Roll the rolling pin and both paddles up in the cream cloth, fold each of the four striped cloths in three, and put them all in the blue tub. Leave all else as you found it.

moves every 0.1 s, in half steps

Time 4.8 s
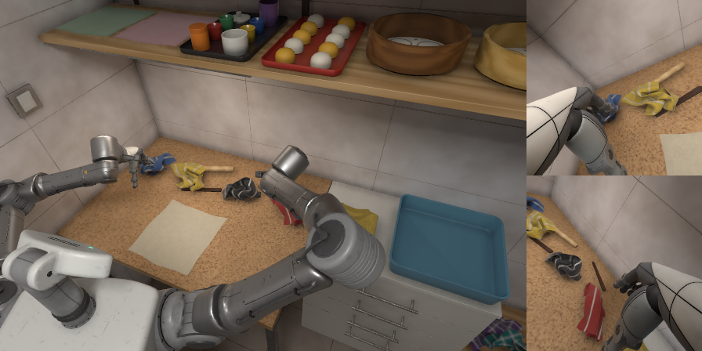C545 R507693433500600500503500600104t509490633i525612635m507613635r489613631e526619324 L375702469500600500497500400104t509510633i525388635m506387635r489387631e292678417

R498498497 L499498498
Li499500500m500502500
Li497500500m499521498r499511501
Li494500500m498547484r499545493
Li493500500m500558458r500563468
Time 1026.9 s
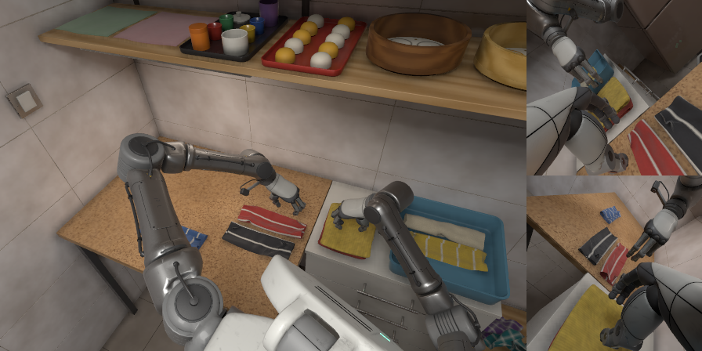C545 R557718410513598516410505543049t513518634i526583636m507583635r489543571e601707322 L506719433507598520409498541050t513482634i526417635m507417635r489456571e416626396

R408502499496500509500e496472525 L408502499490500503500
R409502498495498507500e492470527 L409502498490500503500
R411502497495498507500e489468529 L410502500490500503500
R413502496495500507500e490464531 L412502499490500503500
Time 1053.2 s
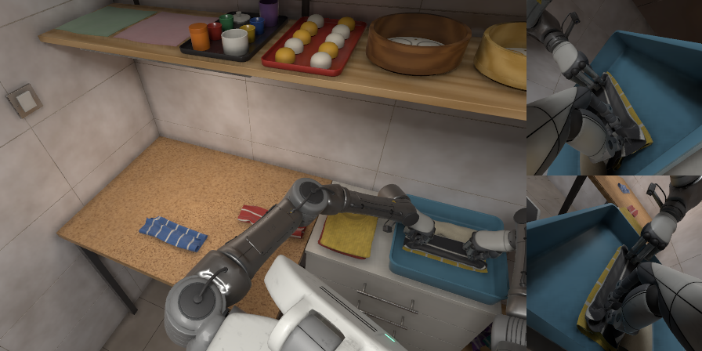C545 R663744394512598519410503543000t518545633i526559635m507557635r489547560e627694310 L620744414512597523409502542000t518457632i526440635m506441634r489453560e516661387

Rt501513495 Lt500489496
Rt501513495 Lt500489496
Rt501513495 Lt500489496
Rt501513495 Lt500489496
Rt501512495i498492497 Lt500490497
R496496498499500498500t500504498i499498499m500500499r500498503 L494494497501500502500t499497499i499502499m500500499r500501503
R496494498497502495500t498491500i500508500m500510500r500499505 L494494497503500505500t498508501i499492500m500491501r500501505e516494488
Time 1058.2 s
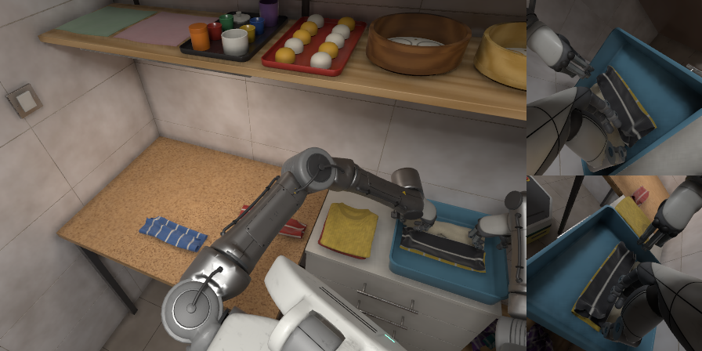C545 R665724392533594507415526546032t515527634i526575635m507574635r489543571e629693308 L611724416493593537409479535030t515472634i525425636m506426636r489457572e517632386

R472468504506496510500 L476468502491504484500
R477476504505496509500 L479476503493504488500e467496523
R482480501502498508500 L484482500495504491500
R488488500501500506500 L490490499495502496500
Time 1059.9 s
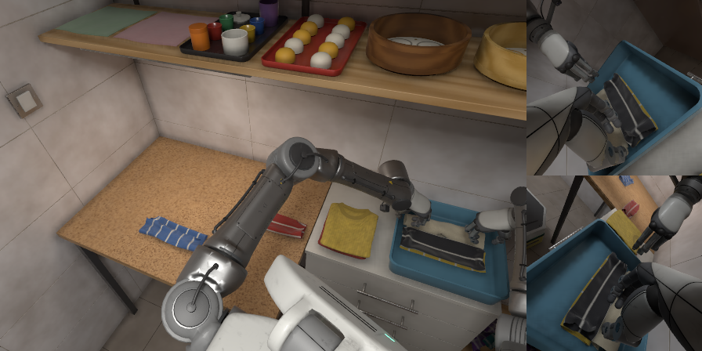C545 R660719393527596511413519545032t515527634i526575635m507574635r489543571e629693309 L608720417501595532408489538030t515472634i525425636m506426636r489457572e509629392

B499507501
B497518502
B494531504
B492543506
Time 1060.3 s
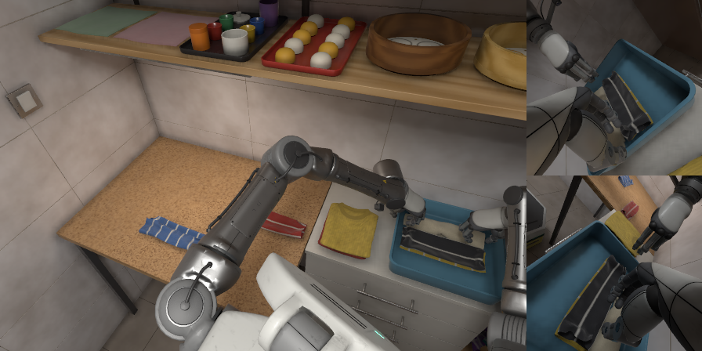C545 R654720396526596511412519545032t515527634i526575635m507574635r489543571e622693312 L602720419501595532408488538030t515472634i525425636m506426636r489457572e501629394

B490553507
B489560508
B489564509
B488565509
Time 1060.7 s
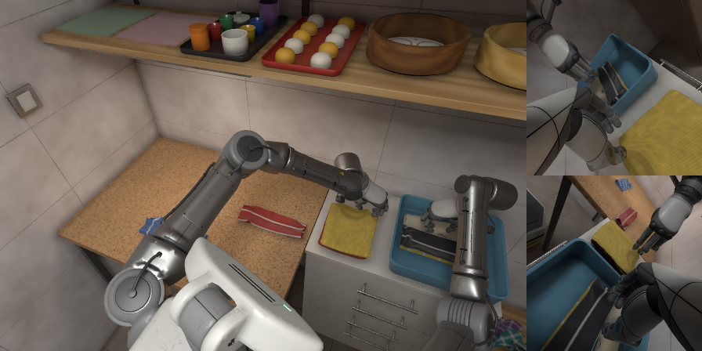C545 R627719407526596512412519542032t515527634i526575635m507574635r489543571e598693322 L574719429501595532407489536030t515472634i525425636m506426636r489457572e475629401

B488564509
B489560508
B491553507
B492543506
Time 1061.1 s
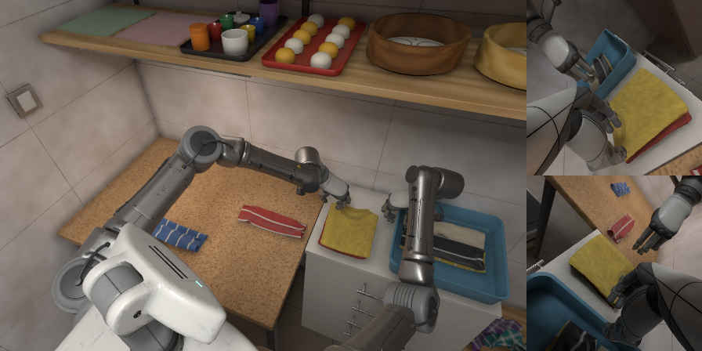C545 R599719417526596512411520541032t515527634i526575635m507574635r489543571e573693332 L546719439500595532406489534030t515472634i525425636m506426636r489457572e448629408

B494531505
B497519503
hold
hold
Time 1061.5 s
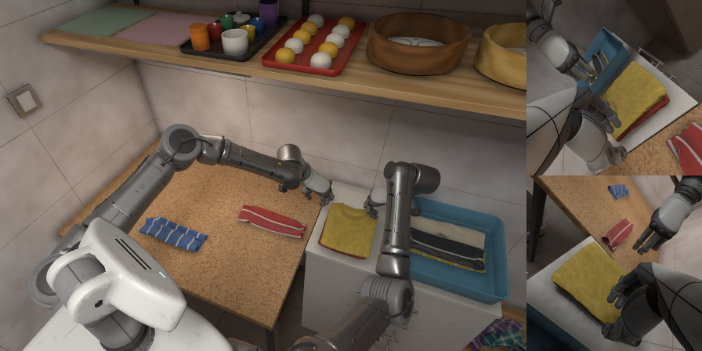C545 R589719421526596512410520540032t515527634i526575635m507574635r489543571e563693336 L535719442500595531406489533030t515472634i525426636m506426636r489457572e438629411

hold
hold
hold
hold
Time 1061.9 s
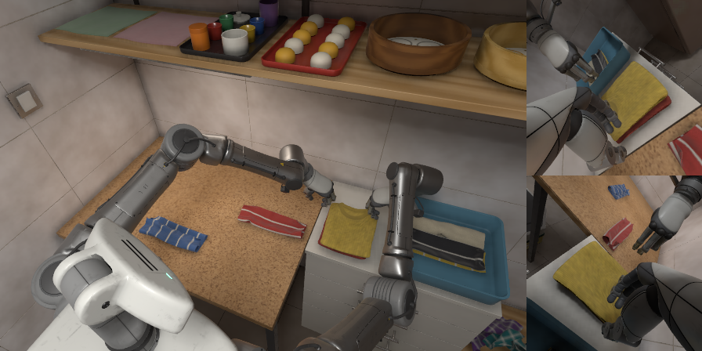C545 R590719421526596512410519540032t515527634i526575635m507574635r489543571e563693335 L536720442499595532406489533030t515472634i525426636m506426636r489457572e438629411

hold
hold
hold
hold
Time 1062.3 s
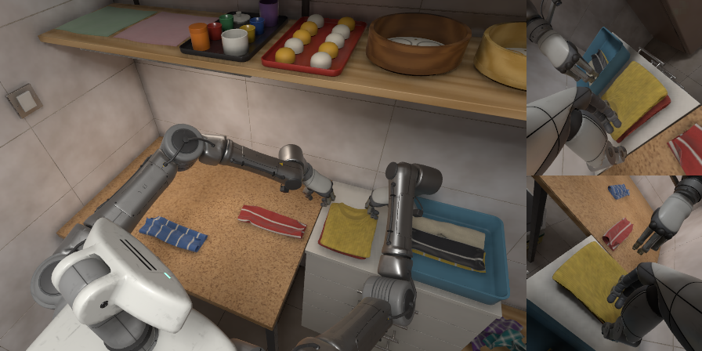C545 R590719421526596512410519540032t515527634i526575635m507574635r489543571e563693335 L536720442499595532406489533030t515472634i525426636m506426636r489457572e438629411

R478496498498500504500t500499500i500501500m500502500 L477498499495502498500t500501501m500499500
R457496501496502509500t499495500i500505500m500505500 L455498502490502499500t499505501i500496500m500496500
R436498504496502514500t499492500i500508500m500508500 L433498508486504499500t499508500i500493500m500492500
R424498504495502516500t499492500i500508500m500508500e494508501 L421498510481504499500t499508500i500492500m500492500
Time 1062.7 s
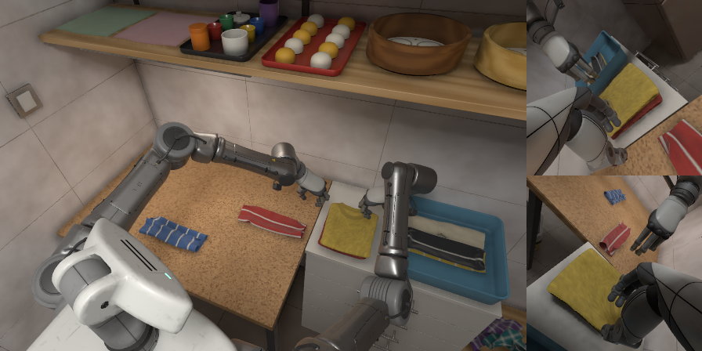C545 R584719421522597510410516540037t514524634i526578635m507577635r489543571e561695336 L531720442500596528406490534036t514475635i525423636m507423636r489457572e430631415

R413502505492502518500m500505500e504500495 L410500512478504498500
R410502507492502518500e497502502 L405504510477506499500
R405504508493502520500e488508507 L401506512477506499500
R405506510494502517500e486510508 L401508517479504500500
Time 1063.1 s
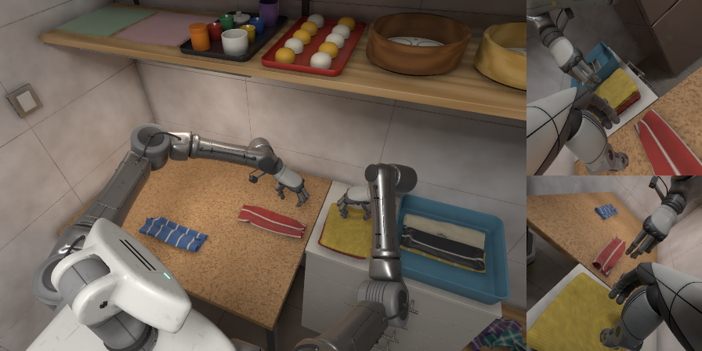C545 R564720423508600505409506541050t513518634i526584635m507584635r489543571e560697335 L511721445502599511408498539049t513482634i525417636m507417636r489457572e411636422

R407510511494502515500e479514512 L403508516484504500500
R408510513496502514500 L407510514486504499500
R409512515497500511500 L408510516488502500500e438526508
R412512515499500507500 L409514517491502500500e442520503
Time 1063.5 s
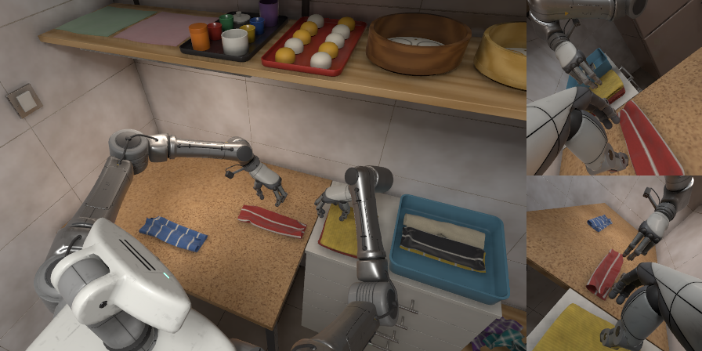C545 R547722425500600502409499542050t513518634i526584635m507584635r489543571e555701337 L494723447503600502409502541049t513482634i525417636m507417636r489457572e395641424

R415516516500500504500 L413516517e446520503
R417522515 L416522518497500502500e448518497
R424530516 L425530517
R433536515 L434536514
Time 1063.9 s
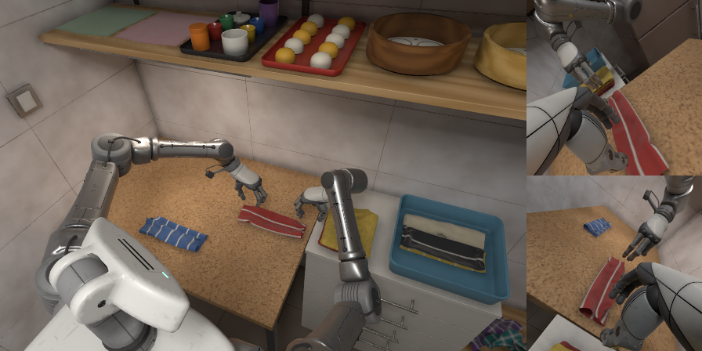C545 R528728430498600501409498542050t513518634i526584635m507584635r489543571e547706340 L474728452503600499409503542049t513482634i525417636m507417636r489457572e383644424

R448534513 L447534512
R464526509 L462526510
R480512502 L480512505
hold
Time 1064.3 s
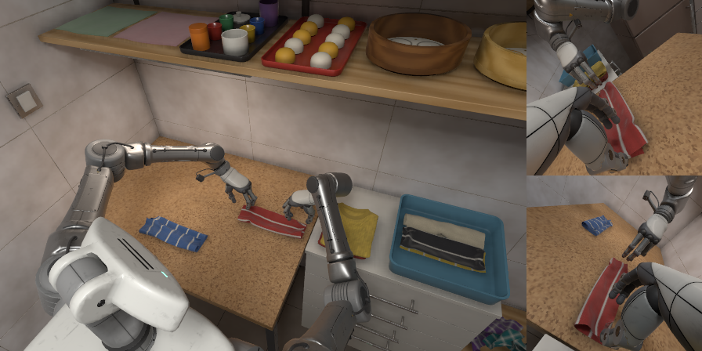C545 R519733432498600501409498542050t513518634i526584635m507584635r489543571e542708341 L466734454503600498409503542049t513482634i525417636m507417636r489457572e377648423

hold
L502498496
hold
hold
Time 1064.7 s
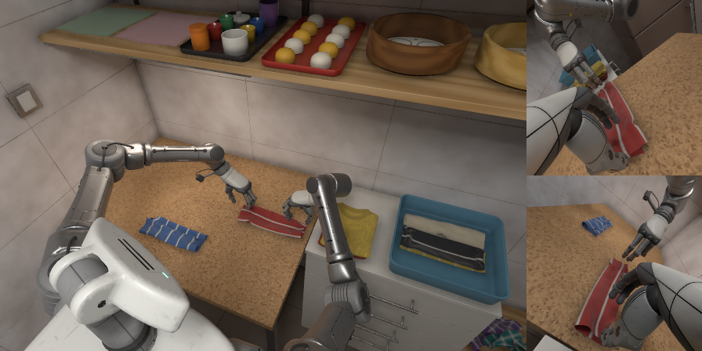C545 R519733432498600501409497542050t513518634i526584635m507584635r489543571e542709341 L466734454502600498409503542049t513482634i525417636m507417636r489457572e377648423

hold
hold
R502500496 L502496496
R503500498
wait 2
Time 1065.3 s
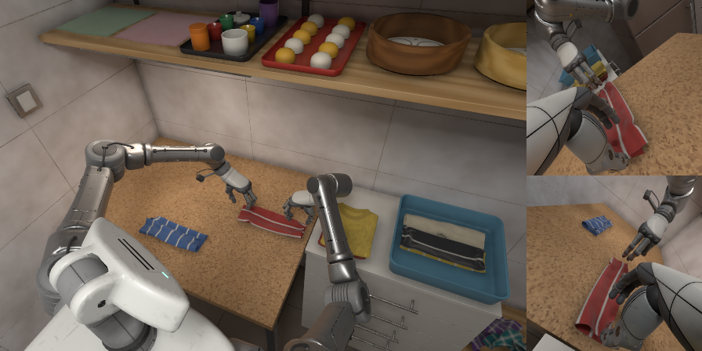C545 R520734432498600501409497542050t513518634i526584635m507584635r489543571e542708341 L466734454502600498409503541049t513482634i525417636m507417636r489457572e378648423

hold
R501504497 L503504498t500501500i500499500m500499500
R501512497 L505510497
R502522496 L508520498
R502528496 L506528499502500499500e517520502
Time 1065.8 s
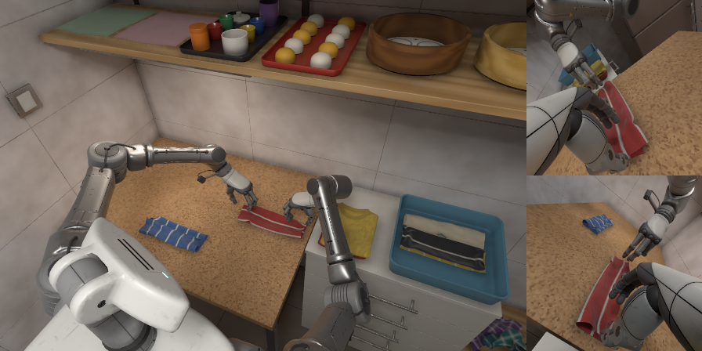C545 R520736432498600501409497542050t513518634i526584635m507584635r489543571e542709340 L467736454502600498409503541050t513482634i525416636m507416636r489457572e379650423

R501530497 L505534497e519524501
R501532497501500502500e491506500 L505532497e519526501
R500532496 L503532498e519528501
R500534496 L501534497
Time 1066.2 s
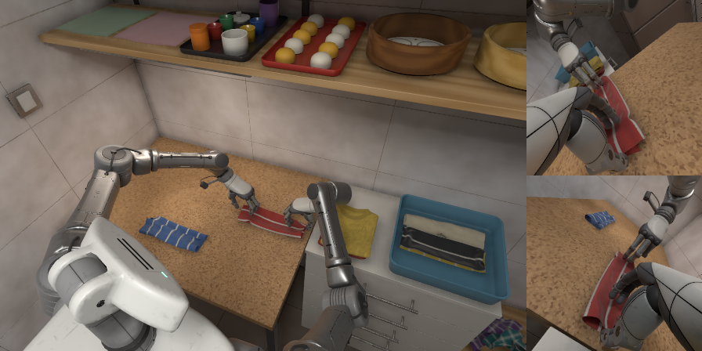C545 R520744432497600501409497542050t513518634i526584635m507584635r489543571e541712339 L468743454503600499409503542050t513482634i525416636m507416636r489457572e381654423

R502522499 L502522499
R501516497 L500516496
R500508496 L498508497
hold
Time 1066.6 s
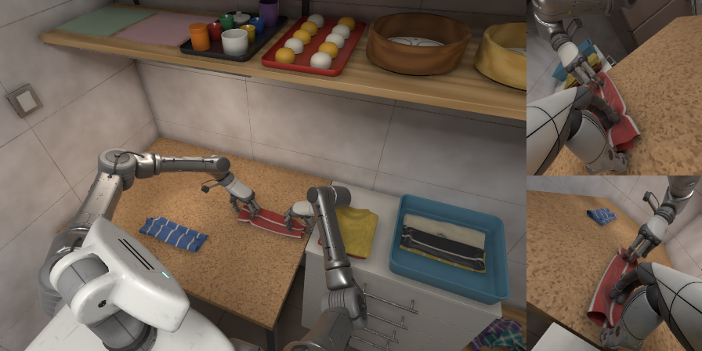C545 R520748432497600501409497542050t513518634i526584635m507584635r489543571e540713338 L468748454503600499409503542050t513482634i525416636m507416636r489457572e382657423

R499498498
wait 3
R501498497 L501498497
R501502497 L501502497
L501506497
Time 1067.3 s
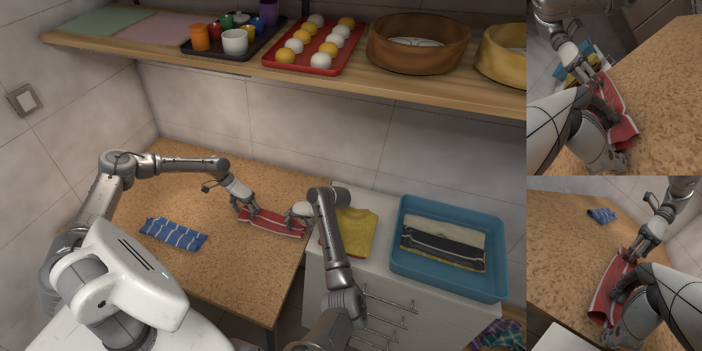C545 R520748432497600501409497542050t513518634i526584635m507584635r489543571e540713338 L468748454503600499409503542050t513482634i525416636m507416636r489457572e382657423

R499502498 L501508497
R499502498 L501508497
L501510497
R501502497
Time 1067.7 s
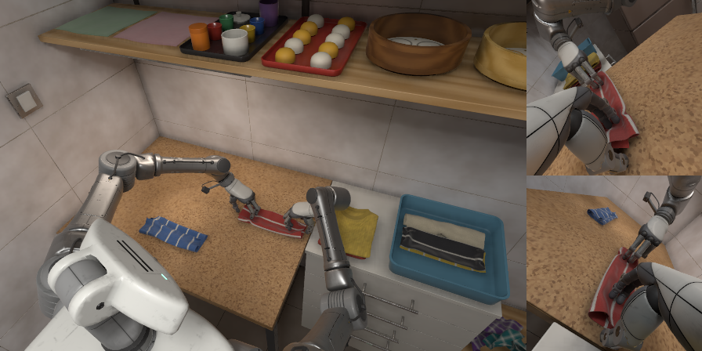C545 R520748432497600502409497542050t513518634i526584635m507584635r489543571e540713338 L468748454503600499409503541051t513483634i526416636m507416636r489457572e383658423

Lt500500499m500500499
hold
Li500499500
Lt500499500m501499500
R499502498t501505500i500497500m500497500 Lt501496501i500504500m500502501
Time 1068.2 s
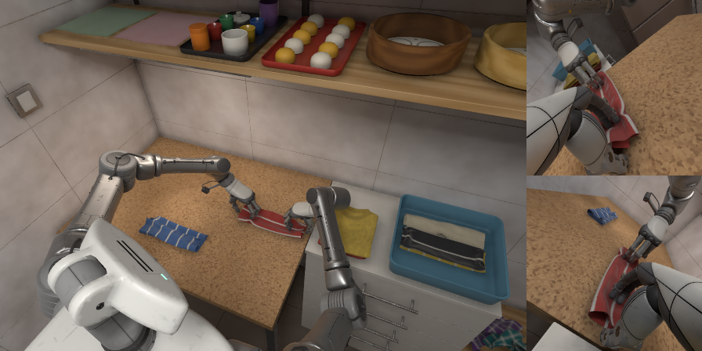C545 R520748432497600502409497542050t513518634i526584635m507584635r489543571e540713338 L468749454503600499409503541051t513483633i526416635m507416635r489457572e383658423

R497502499t501508500i500494500m500493500 L502508496500500500500t501493501i500507500m500506501
R496502500499500503500t502511500i500490500m500490500 L504508495499500498500t502490500i500511500m500510500
R494502501t501504500i500496500m500497500 L504508495t502487500i500507500m500511500
R494502501502500503500t500506499i500498500m500498499r500500499 L504508495498502497500i500506500m500506500
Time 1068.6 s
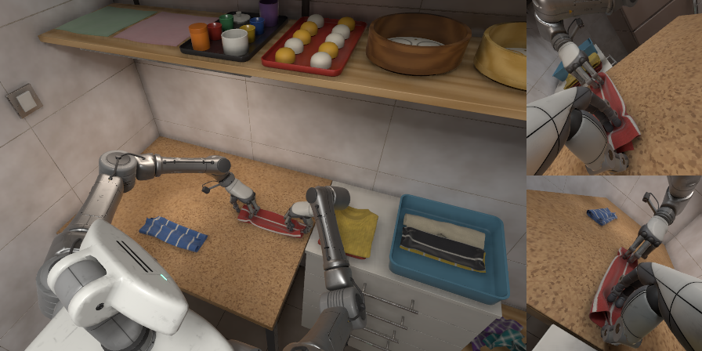C545 R519748432496600501409496542038t514522634i526576635m507576635r489543571e539713339 L469748454503600499409504541042t513482635i526424636m507424636r489457572e383658423

R494502501t501513497i499496499m500496498r500500497 L507508492t501494500i500502500m500501500
R494502501502500503500t502520496i499492499m500492498 L507508492t501491498i499506499m500504498r500500499
R494502501t501516496r500500497 L508508491498500497500t502484497i499508498m500507498r500500497
R496502500502500503500t500510498i500494499m500495499r500500497 L508506493499500494500t502477495i499510497m500509497
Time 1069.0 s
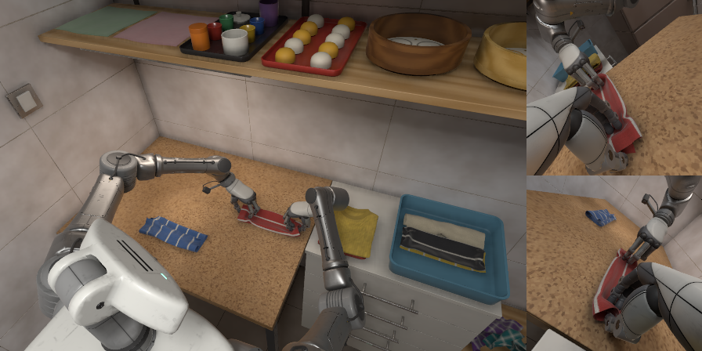C545 R518749433495600502409494542014t517540631i525570635m507569633r489543568e539713339 L470748454504600498409505541032t514478634i525431635m507430634r489457570e383659423

R496502500t499506499i500495499m500496500r500500497 L507504492t502479496r500500497
Rt499504500i500495499m500496500r500501497 L505502493t501485497i499505499m499505499r500500497
Rt499501500r500501497 L502500496499500498500t499494499i499504500m499504500r500500497
R501500497500500500500t498498501i500498500r500501497 Lt499496500m500504500r500500497
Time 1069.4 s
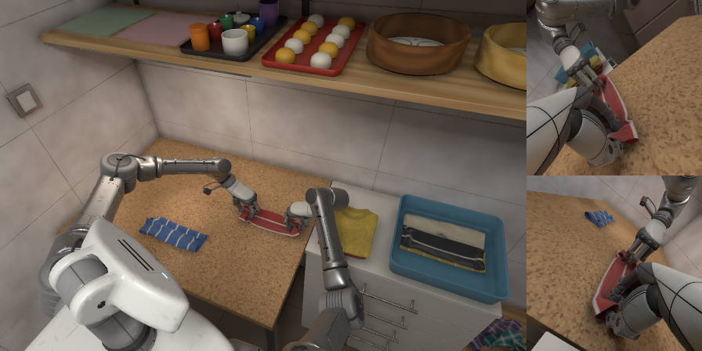C545 R517749433493600503409493542007t518544631i525567634m507565633r489544564e538713339 L471749453506600498409507541009t517461631i524437633m506435633r489457566e383660423

Rt498496502m500500501r500501497 Lt499499500i500503500r500499497
Rt498495502i500499500m500501501r500501498 Lt499501501i501502501m500502500r500499497
Rt499495502i500500501r500501500 Lt499503501m500501501r500499497
Rt499496501m500501501r500500502 Lt499503502i500501501r500499499
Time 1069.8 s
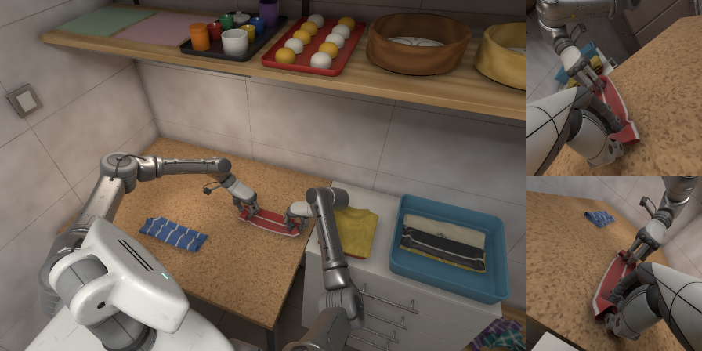C545 R517749433493600503409493542011t517540632i525567635m507565634r489545562e538713339 L471749453507600498409507541011t516464633i525438635m507436634r489456562e383660423

Rt499496501r500499504 L498502497t499503501
Rt499496501m500501501r500499504 Lm500501500r500500502
Rr500499503 Lr500500503
Rr500500503 Lr500501504
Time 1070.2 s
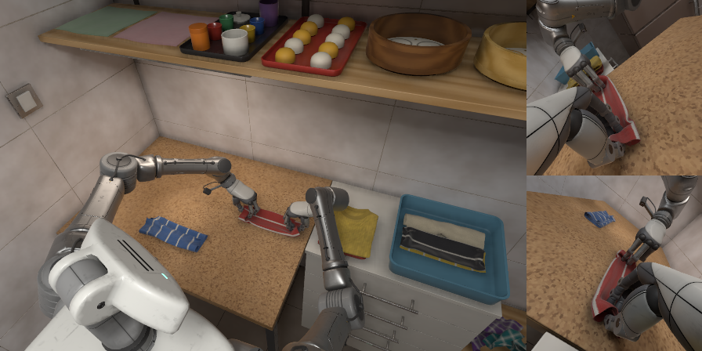C545 R517749433493600503409493542012t517538633i525567635m507566635r489544566e538713339 L471748453507600498409507541012t516465633i525439635m507437634r489455564e383660423

Rt500501500i500498500m500499500 Lt500497500i500503500m500503500
Rt500507498i499495499m500496499r500500499 L500504496t500491498i500506499m500506499r500500501
R501504497t501513496i499493498m500494498r500500497 Lt501486496i499508497m500508497r500499498
Rt501512497i499492498m500494498 Lt501486496i499508497m499509497r500500497
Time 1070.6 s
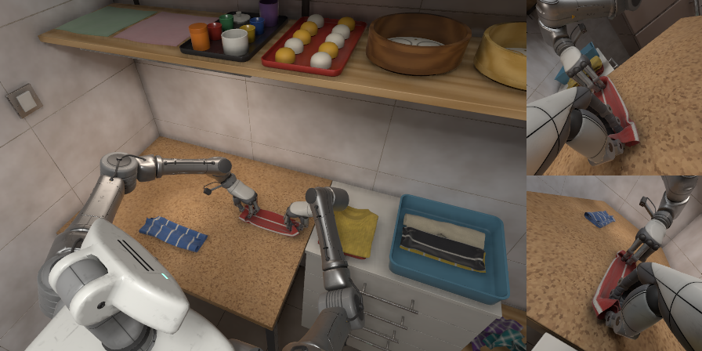C545 R517749433493600503409492542004t518544631i525566635m507563634r489544566e538713339 L471748453507600498409507541004t517460632i525442634m507439634r489455565e383660423

R501502497t500509497r500501497 Lt501488496r500499497
Rt500508498i499492498m499495498r500501497 L497504499t500491497r500499497
R499504498t500508497i499492497m499494498r500501497 L497504499t500490497i499507498
Rt500508497r500501497 L499506498t500490497m500508497r500499498
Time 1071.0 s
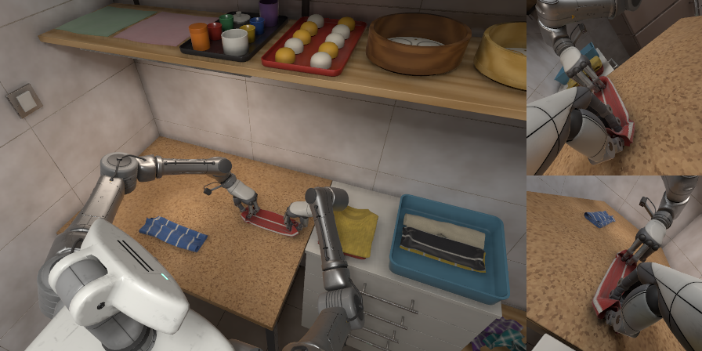C545 R517749433493600503409492542003t518545632i525565635m506562634r489545562e538713339 L472748453507600498409507542001t517459632i525443634m506440635r489454562e383660423

Rt500509497i499492498 Lt500489497
R502502499t500509497r500501499 L497504499t501489497i498507498m500508497
Rt500509497i499492498 Lt501488496i498507498m499508497
Rt500510497m500494498 Lt501488495i498508497m499509496r500500499
R501504497t500510496i499492497 Lt501487495
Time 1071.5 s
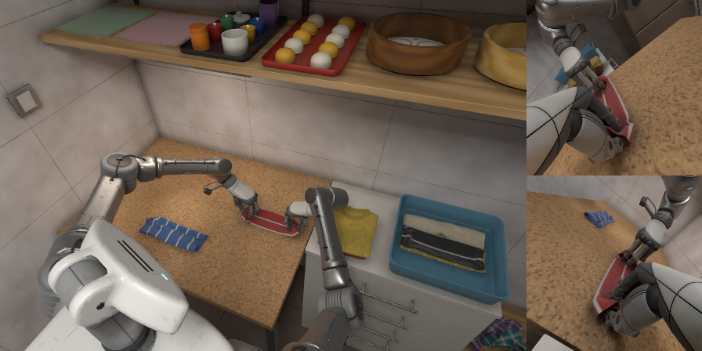C545 R517749433493600503409493542003t518544632i525564635m506562634r489547560e538713339 L472748453507600498409507542001t517459633i525443635m506441635r489454561e383660423

Rt500510496 Lt501487496i499508497
Rt500510496i499491497m500493497 L497506499t501487496
Rt500511496 Lt501487495
Rt500511496 Lt501487495m500509496
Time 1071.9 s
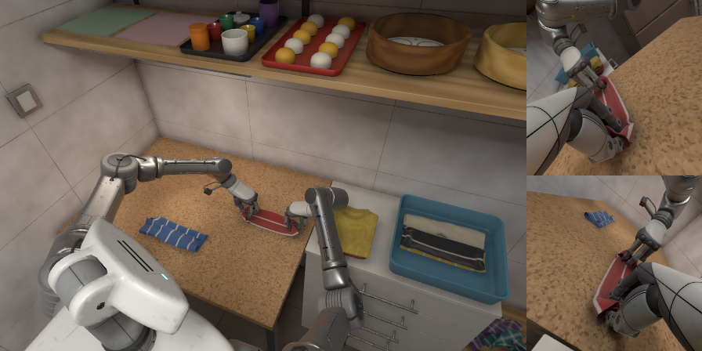C545 R517749433493600503409493542002t518544632i525564635m507561634r489547560e538713339 L472748453507600498409507542001t517459633i525444635m506441635r489454560e383660423

Rt500511496 Lt501487495i498508497
Rt500511496 Lt501487495
Rt500511496 Lt501487495
Rt500511496 Lt501487495
Rt500511496 Lt501487495
R501502497t500511496 L496504498t501487495
R501498497t500511496 L496500498t501487495
R501494497t500511496 L497494499t501487496
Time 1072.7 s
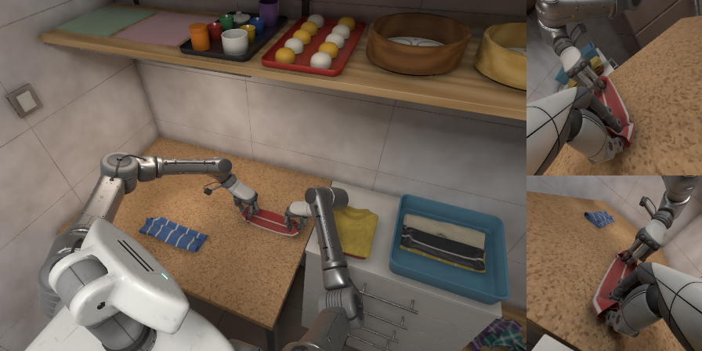C545 R517748433493600503409493542002t518544632i526563635m507561634r489547560e538713339 L472748453507600497409507541001t517460633i525444635m507442635r489454560e383660423

R499488498t500511496 L499488498t501487496
R499482498t500510496 L499484498t501487496
R500480496t500510497 L501482497t501486496m499508497
R500482496t500510497 L501482497t501486495i498509497
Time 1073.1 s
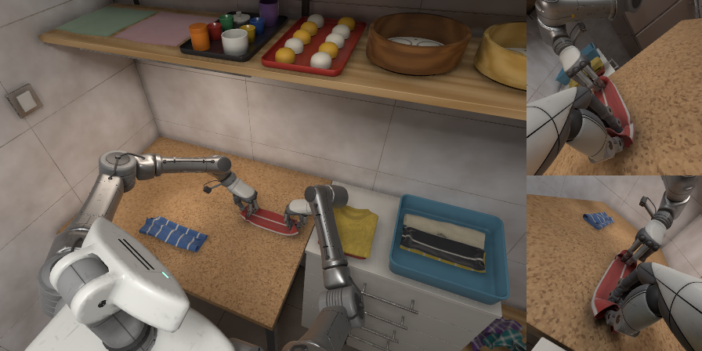C545 R516746434493600503409493542001t518545632i525563635m507561634r489547560e539713339 L472746453507600498409507541000t517459633i525444635m507442635r489454560e382658423

R498482497t500510497 L502482496t501486495
R499482498t500510496 L501482497t501486495m499509496
R499484498t500511496i499492498m499493497 L502482499t501485495
R499486498t500511496 L502484499t501485495i498509497
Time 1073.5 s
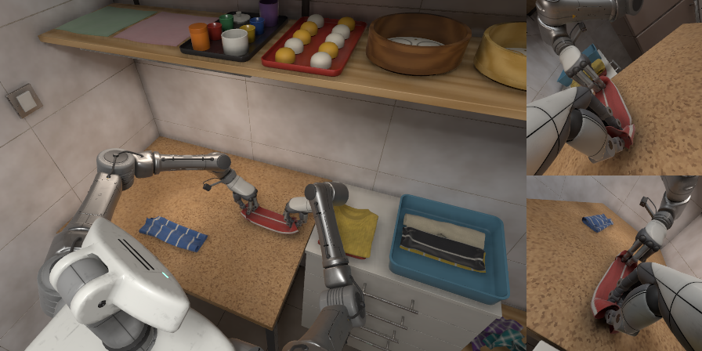C545 R516743434493600503409493542000t518545632i526563635m507561634r489547560e539712340 L472743453507600498409507541000t517460634i525444635m507443635r489454560e382656423

R498488497t500511496 L501488497t501485495
Rt501511496i498492497 L501492497t501484495
Rt501512496m500493497 Lt501484494i498509496m499509496
Rt501512496 Lt501484494i498510496
